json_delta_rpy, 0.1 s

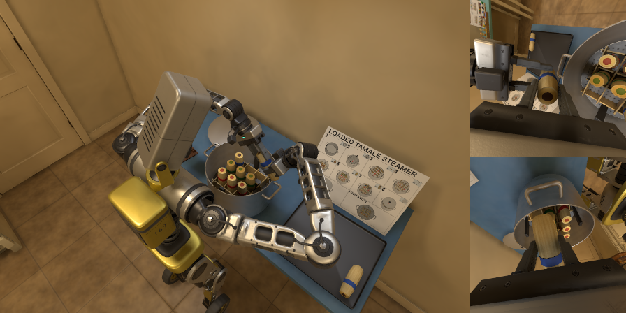R 366 -189 288, 0 55 -84, -100 0 -1, 41. L 365 -149 317, 1 -70 -71, 0 71 -70, 38. Base. Camera -181 -513 1109, 47 43 -77, 66 -75 -2

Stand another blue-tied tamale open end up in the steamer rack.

{"right": {"grip": 0.52}, "left": {"grip": 0.31}}
